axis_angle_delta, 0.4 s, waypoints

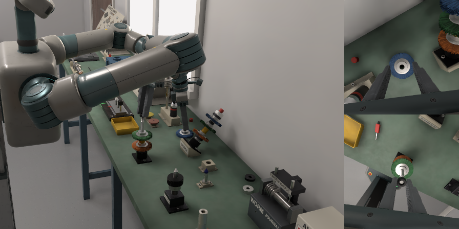R 445 -17 1055, -16 -6 -98, 35 -94 0, 23. L 689 118 905, 17 -6 -98, -34 -94 0, 56. Base. Camera -14 -1385 1730, 35 83 -43, 93 -37 5

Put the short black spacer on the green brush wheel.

right position: 0.0 0.0 -1.8; rotation: 0.97 -0.23 0.11 0.1; gripper: 0.0
left position: 0.0 0.0 -0.9
base: 0.0 0.0 0.0
